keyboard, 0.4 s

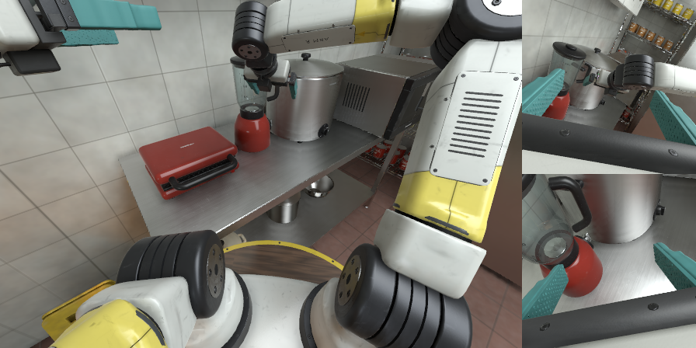R 45 208 673, 24 64 73, 95 2 -33, 110. L -193 23 360, 54 7 84, 83 -19 -52, 110. Camera 513, 0 63 78, 100 0 0

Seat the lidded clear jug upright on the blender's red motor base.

esc
